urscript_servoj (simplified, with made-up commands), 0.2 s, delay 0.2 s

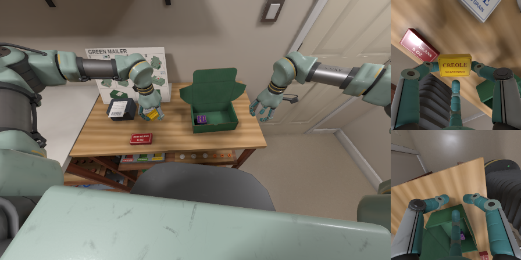R joints 95 42 -106 93 -115 92 61, 530 -253 975, 0 0 -100, -79 62 0, 33, tips 0 -24 146, 21 12 147, -21 12 146. L joints 97 46 -110 107 -116 89 31, 476 239 971, -1 0 -100, 100 -7 -1, 50, tips 0 38 146, 33 -22 147, -19 -11 143. Torso joints 435. Base. Head 6 56. Camera 97 8 1457, 55 6 -84, 11 -99 0
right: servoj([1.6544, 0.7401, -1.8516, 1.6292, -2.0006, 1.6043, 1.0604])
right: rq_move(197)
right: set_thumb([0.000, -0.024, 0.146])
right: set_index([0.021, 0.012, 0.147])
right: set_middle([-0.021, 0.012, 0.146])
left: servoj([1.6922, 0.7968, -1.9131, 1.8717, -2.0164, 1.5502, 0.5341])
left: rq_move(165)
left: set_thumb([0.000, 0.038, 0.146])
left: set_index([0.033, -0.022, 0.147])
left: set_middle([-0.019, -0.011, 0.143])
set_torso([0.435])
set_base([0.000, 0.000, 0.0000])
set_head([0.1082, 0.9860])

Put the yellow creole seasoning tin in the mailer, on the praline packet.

right: servoj([1.6568, 0.7413, -1.8512, 1.6316, -1.9995, 1.6061, 1.0601])
right: set_thumb([0.000, -0.024, 0.147])
right: set_middle([-0.021, 0.013, 0.147])
left: servoj([1.6275, 0.4870, -1.8147, 1.6759, -2.0232, 1.6105, 1.0175])
left: rq_move(180)
left: set_thumb([0.000, 0.033, 0.146])
left: set_index([0.029, -0.013, 0.145])
left: set_middle([-0.026, -0.015, 0.145])
set_torso([0.434])
set_base([0.000, 0.000, -0.0002])
